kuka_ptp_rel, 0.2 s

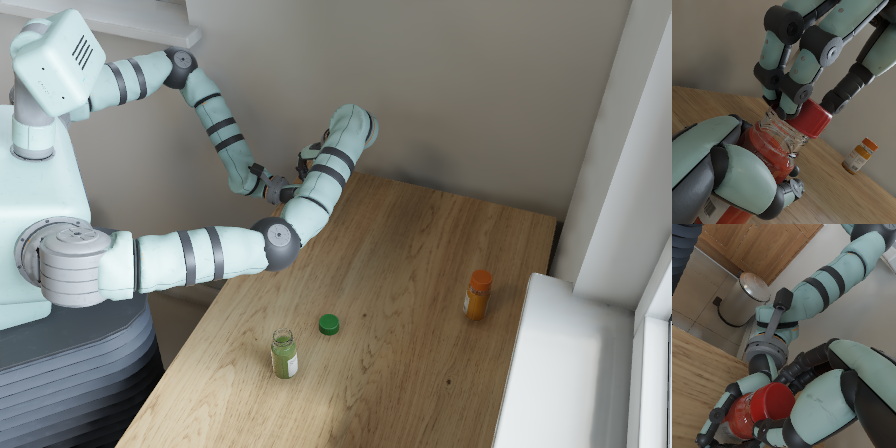R joints 92 27 -42 57 135 -113 -29, 603 -7 110, 0 0 -100, -40 92 0, 31, tips 13 16 105, 18 60 105, 3 61 105. L joints 101 42 -115 94 112 51 44, 607 -44 49, 6 -99 -13, -100 -6 0, 0, tips 13 -32 101, 17 -47 102, 4 -37 100. Torso joints 117. Camera 190 -1030 997, 30 67 -67, 91 -41 0

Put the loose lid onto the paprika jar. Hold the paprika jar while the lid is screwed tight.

R: PTP_REL {A1 0.49, A2 -0.64, A3 0.03, A4 -1.39, A5 -0.15, A6 -0.12, A7 -0.54}
R: GRIP(16.5)
